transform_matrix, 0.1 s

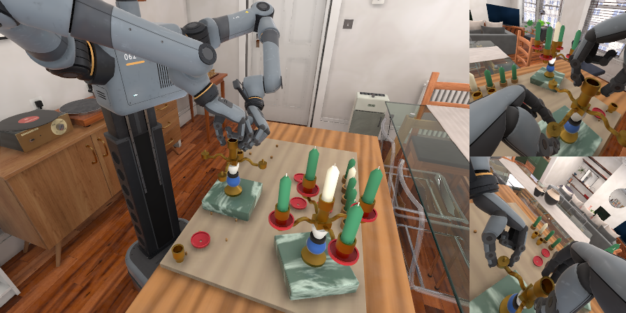R 449 13 232, -1 -1 -100, 79 61 -1, 33, tips 17 22 123, 26 71 125, 6 71 125, -13 40 66. L 418 103 167, -11 -67 -73, -99 5 10, 9, tips 16 -26 123, 25 -60 125, 6 -45 64, -14 -43 56. Base. Camera 869 -441 567, -57 63 -53, 75 67 -1
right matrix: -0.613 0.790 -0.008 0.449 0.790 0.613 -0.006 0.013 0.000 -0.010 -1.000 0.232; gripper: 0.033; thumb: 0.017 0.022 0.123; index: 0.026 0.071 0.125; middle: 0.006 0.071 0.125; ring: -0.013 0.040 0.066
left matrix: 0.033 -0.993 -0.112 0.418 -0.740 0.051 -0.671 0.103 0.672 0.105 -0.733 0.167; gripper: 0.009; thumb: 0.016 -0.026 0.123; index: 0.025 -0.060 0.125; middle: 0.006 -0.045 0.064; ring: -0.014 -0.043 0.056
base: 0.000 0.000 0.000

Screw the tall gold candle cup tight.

right matrix: -0.639 0.769 -0.012 0.450 0.769 0.639 -0.001 0.013 0.007 -0.010 -1.000 0.232; thumb: 0.016 0.022 0.123
left matrix: 0.033 -0.993 -0.111 0.418 -0.739 0.051 -0.672 0.104 0.673 0.105 -0.732 0.167; gripper: 0.000; thumb: 0.020 -0.045 0.118; index: 0.024 -0.041 0.117; ring: -0.013 -0.042 0.057
